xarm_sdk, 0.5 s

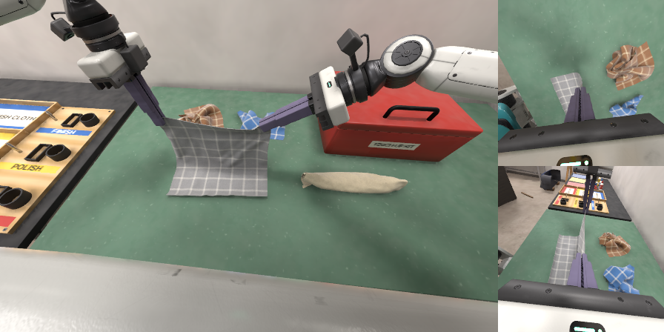R 471 0 985, 1 82 -57, 100 -1 0, 2. L 474 271 976, -1 -14 -99, 100 -2 -1, 2. Base. Head 6 54. Camera 142 7 1269, 58 6 -81, 10 -99 0
right.set_servo_cartesian([471.0, -0.5, 985.4, 179.8, -55.0, 89.5])
right.set_gripper_position(13)
left.set_servo_cartesian([474.2, 271.2, 975.5, -179.6, 8.1, 89.0])
left.set_gripper_position(13)
base.move(0.0, 0.0, 0.0)
head.move(5.8, 54.4)

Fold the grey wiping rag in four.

right.set_servo_cartesian([499.5, -1.0, 949.1, 179.6, -54.9, 89.4])
right.set_gripper_position(0)
left.set_servo_cartesian([502.2, 271.9, 937.9, -179.9, 8.1, 89.0])
left.set_gripper_position(0)
base.move(0.0, -0.1, 0.0)
